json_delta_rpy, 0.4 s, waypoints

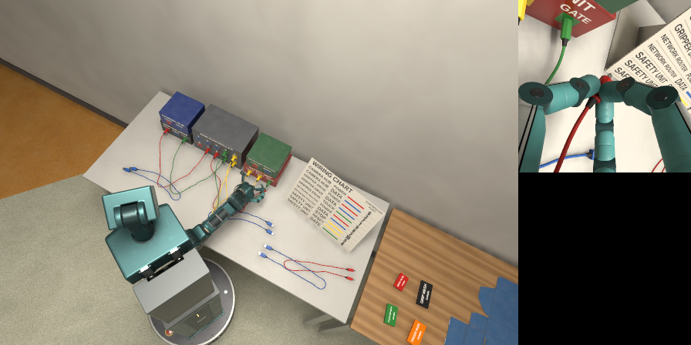R 135 -553 917, -15 -82 -55, -90 -11 41, 5, tips 0 -14 152, 3 2 147, -13 7 152. Base. Camera -364 -35 2449, 34 -33 -88, -58 -81 8

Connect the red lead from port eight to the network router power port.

{"arm": {"position": {"x": 50.3, "y": 17.6, "z": 30.8}, "rotation": {"roll": -0.7, "pitch": 0.0, "yaw": 16.8}, "grip": 0.00, "thumb": {"thumb_x": 0.0, "thumb_y": 8.0, "thumb_z": -4.0}, "index": {"index_x": -0.7, "index_y": -0.4, "index_z": 0.3}, "middle": {"middle_x": 10.3, "middle_y": -6.2, "middle_z": -6.2}}}
